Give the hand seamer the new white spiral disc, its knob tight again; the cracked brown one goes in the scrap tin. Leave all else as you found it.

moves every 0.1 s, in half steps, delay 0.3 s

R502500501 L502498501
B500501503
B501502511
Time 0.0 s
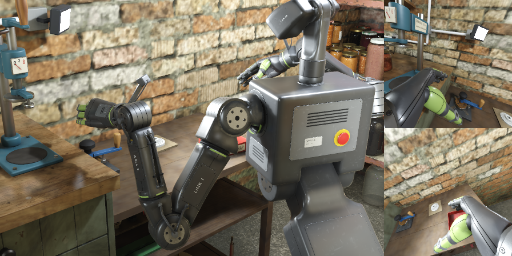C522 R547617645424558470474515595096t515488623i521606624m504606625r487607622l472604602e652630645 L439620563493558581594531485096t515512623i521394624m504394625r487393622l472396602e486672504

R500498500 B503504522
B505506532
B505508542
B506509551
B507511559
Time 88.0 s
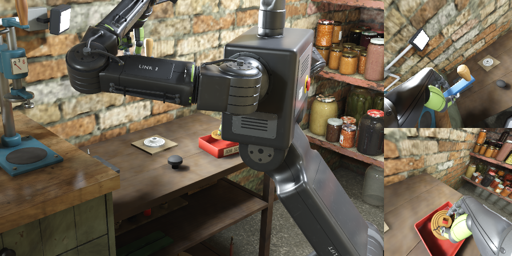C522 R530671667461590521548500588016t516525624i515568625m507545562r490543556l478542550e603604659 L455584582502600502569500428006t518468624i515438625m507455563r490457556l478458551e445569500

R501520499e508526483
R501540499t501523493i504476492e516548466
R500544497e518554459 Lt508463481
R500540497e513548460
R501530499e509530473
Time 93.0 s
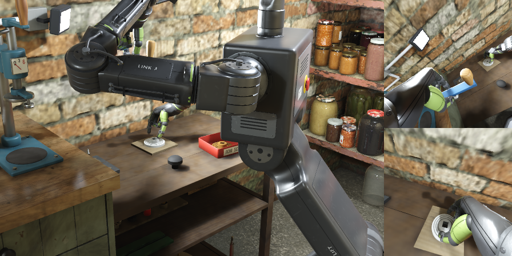C522 R464677674466590473440500580033t515514624i515579625m506544574r490540566l478539560e572619663 L455585582502600502569500428006t514467623i515438625m507455563r490457556l478458551e445569500

R503502497
R503506497e500498500 Lt507463482i510544473
R503508497501502501500
R503508500
R503510497
R501508499499500501500
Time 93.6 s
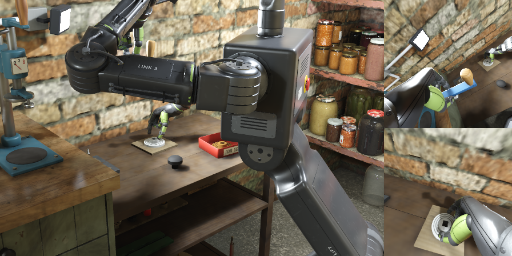C522 R465679673466590474440500580033t515514624i515579625m506544574r490540566l478539560e572619663 L455585582502600502569500428006t514467623i515438625m507455563r490457556l478458551e445569500

R503508497
R503508497
R500508497
R500508497
R501506499
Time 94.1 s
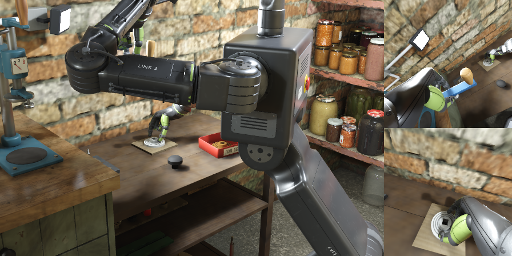C522 R465681674464590474441500580033t515514624i515579625m506544574r490540566l478539560e572620662 L455585582502600502569500428006t515468624i515438625m507455563r490457556l478458551e445569500

R501496499
Rt500501501
hold
hold
R503498497t500501500
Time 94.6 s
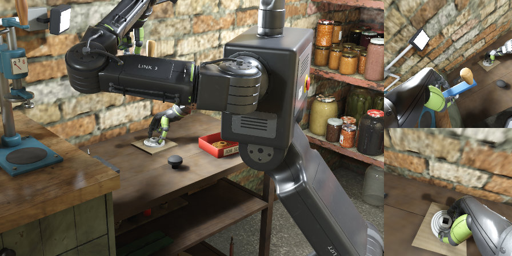C522 R465683674464590474440500580033t515514624i515579625m506544574r490540566l478539560e572621662 L455585582502600502569500428006t515468624i515438625m507455563r490457556l478458551e445569500

hold
Rt500507499i500493500
Rt500512500i500488500
Rt499512500i500488500
Rt499504500i500498500
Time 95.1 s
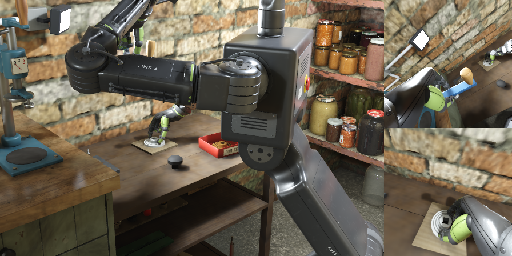C522 R465683674464590474441500580032t515515625i515579625m506544574r490540566l478539560e572621662 L455585582502600502569500428006t515468624i515438625m507455563r490457556l478458551e445569500

Rt500504498i501494498m500500499r500500499l501500499
Rt500511497i502485496m500500497r500500497l501500497
Rt501518495i503479494
Rt501510498i502489498m500500497r500500497l501500497
Rt500508498i501493498m500500497r500500497l500500498
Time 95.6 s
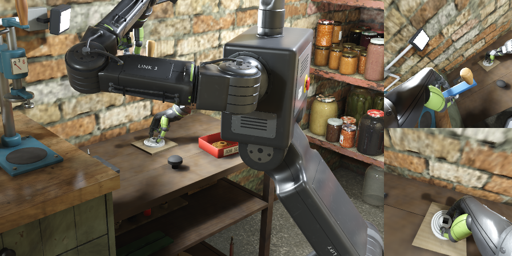C522 R465683674464590474441500580017t516524624i515569625m506543573r490540566l479539559e572621662 L455585582502600502569500428006t515468624i515438625m507455563r490457556l478458551e445569500

Rm500500497r500500497l500500498
Rm500500497r500500497l500500498
Rt501508498m500500497r500500497l500501498
hold
Rt501510498i501490498m500500497r500501498l500501498
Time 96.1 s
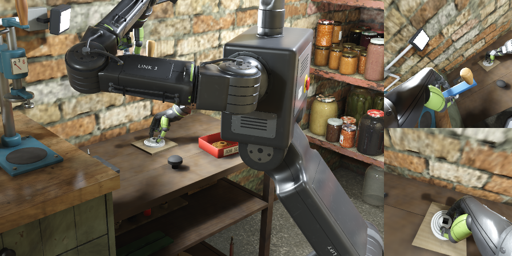C522 R465683674464590474441500580017t516524624i515568625m506544568r490540560l479540555e572621661 L455585582502600502569500428006t515468624i515438625m507455563r490457556l478458551e445569500

hold
hold
Rm500501498r499501499l500501499
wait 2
Rr500501499
hold
R499482496
R496460493
R485446480
R471446464
